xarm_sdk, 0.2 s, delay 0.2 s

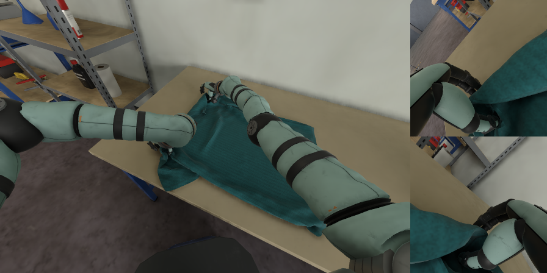R 818 -168 24, 34 17 -93, 83 41 38, 41, tips 12 13 105, 17 66 105, 4 66 105. L 504 58 25, 0 0 -100, -58 -81 0, 40, tips 13 -13 104, 18 -65 105, 4 -66 105. Base. Head -12 38. Camera 201 -18 465, 60 -16 -78, -20 -98 5
right.set_servo_cartesian([818.0, -168.3, 24.0, 157.8, -0.1, 116.3])
right.set_gripper_position(429)
right.move_thumb(12.4, 12.6, 104.7)
right.move_index(17.4, 65.8, 105.0)
right.move_middle(3.7, 65.9, 105.3)
left.set_servo_cartesian([503.7, 58.3, 24.7, -179.9, 0.0, -35.6])
left.set_gripper_position(425)
left.move_thumb(12.7, -12.7, 104.5)
left.move_index(17.6, -65.4, 105.3)
left.move_middle(3.7, -65.8, 105.0)
base.move(0.0, 0.0, 0.0)
head.move(-12.0, 38.0)

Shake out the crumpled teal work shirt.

right.set_servo_cartesian([818.1, -168.3, 23.1, 157.8, 0.0, 116.3])
right.set_gripper_position(455)
right.move_thumb(11.8, 10.5, 104.8)
right.move_index(17.4, 66.3, 105.5)
right.move_middle(3.1, 66.6, 105.5)
left.set_servo_cartesian([503.8, 58.2, 24.6, -179.9, 0.1, -35.6])
left.set_gripper_position(423)
left.move_thumb(13.1, -12.1, 104.8)
left.move_index(17.7, -65.3, 105.2)
left.move_middle(3.7, -65.6, 105.0)
base.move(1.6, 3.0, 0.0)
